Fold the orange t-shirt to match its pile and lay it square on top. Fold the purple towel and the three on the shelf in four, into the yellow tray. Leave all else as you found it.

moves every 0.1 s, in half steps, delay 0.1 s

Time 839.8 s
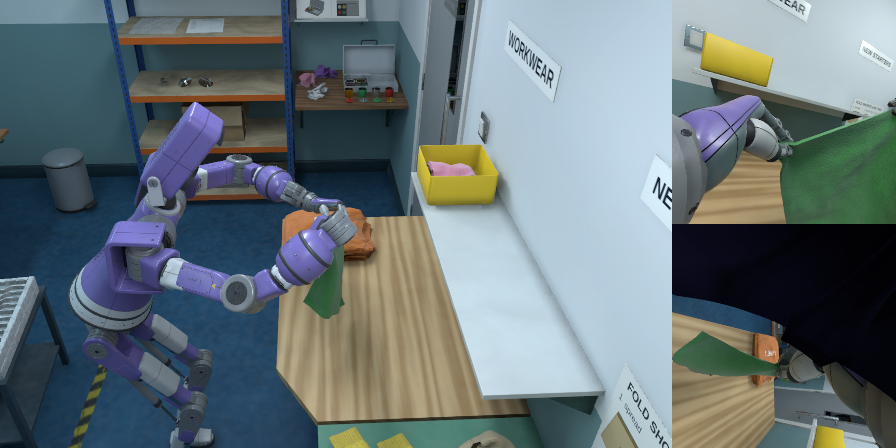C534 R500739582538577551423497563000t516543625i521552626m504548625r487547622e445741530 L505763635536549421411544487000t515460625i522448626m504451627r488454622e413758722

R496536496497486484500 L488500505518494493500
R496534496495488484500 L486500503518494493500
R496536496495488484500 L486500503516494493500
R498534498497488486500 L486500501514494495500
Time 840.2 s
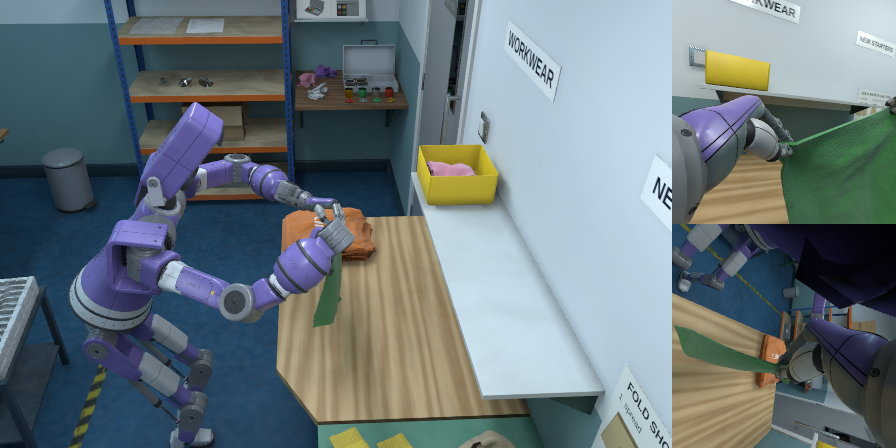C534 R499747581543573553417508556000t516543625i521552626m504548625r487547622e444747527 L502764637542557430414550489000t515460625i522448626m504451627r488454622e412758724

R498534498497488486500 L488502501516494495500
R498530498497490486500 L488502501516494493500
R496530498497490486500 L488502503514496493500
R496530498497490488500 L488500501512496495500
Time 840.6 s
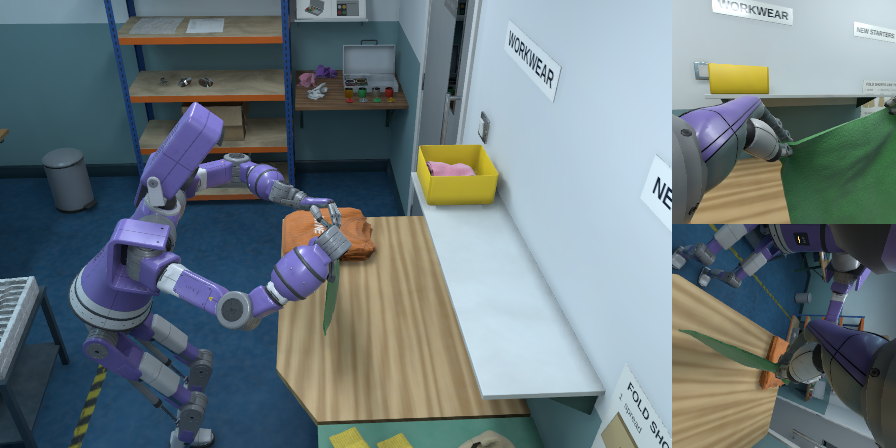C534 R499754581546570555415518549000t516543625i521552626m504548625r487547622e442751525 L500764637548562438417555491000t515460625i522448626m504451626r488454622e411758724

R498528498497490488500 L490500501512496495500
R498526500497490490500 L490502499512496495500
R498524500499492490500e493508490 L492504499510496497500
R498524500499494492500 L492502499508496497500
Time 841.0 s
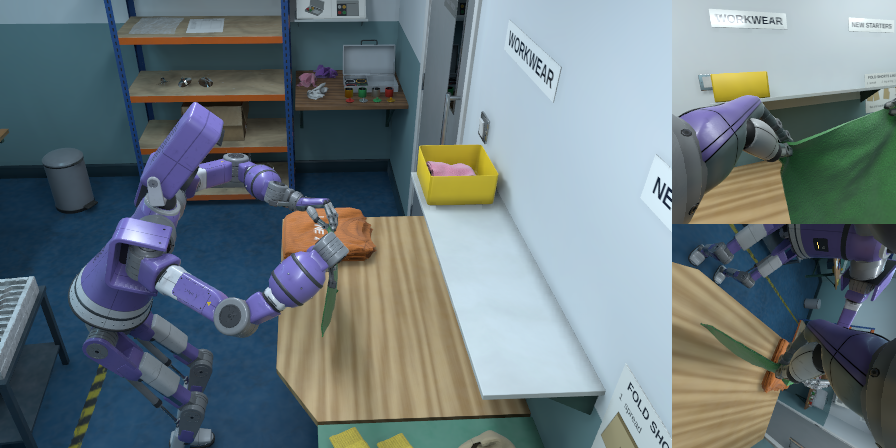C534 R499759580548567556413526543000t516543625i521552626m504548625r487547622e440755523 L498764638552565445419559493000t515460625i522448626m504451626r488454622e411758724

R498522498499494492500 L492500499508496497500e502492500
R498518500499494492500 L492502499508498497500
R500516500499494492500 L496502500508498497500
L498502500
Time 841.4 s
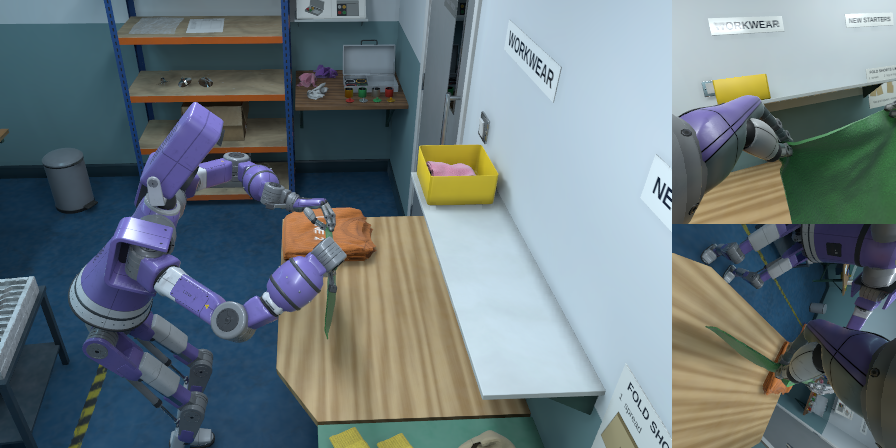C534 R498764580550565558413532538000t516543625i521552626m504547625r487547622e438757521 L496765638555567451421561495000t515460625i522448626m504451626r488454622e411757724

hold
hold
hold
hold
